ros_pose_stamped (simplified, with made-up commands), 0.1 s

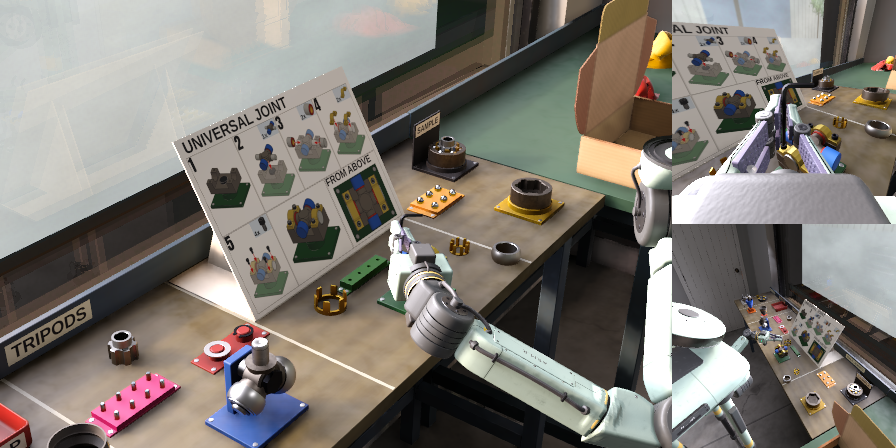R 651 86 133, 36 -93 0, -93 -36 -8, 5. Base. Camera 497 1368 876, 17 -86 -49, -98 -20 0
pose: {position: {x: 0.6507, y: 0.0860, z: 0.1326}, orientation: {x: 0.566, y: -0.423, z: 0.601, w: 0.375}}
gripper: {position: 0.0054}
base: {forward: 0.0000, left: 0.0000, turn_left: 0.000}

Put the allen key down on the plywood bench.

pose: {position: {x: 0.6507, y: 0.0860, z: 0.1396}, orientation: {x: 0.566, y: -0.423, z: 0.600, w: 0.375}}
gripper: {position: 0.0064}
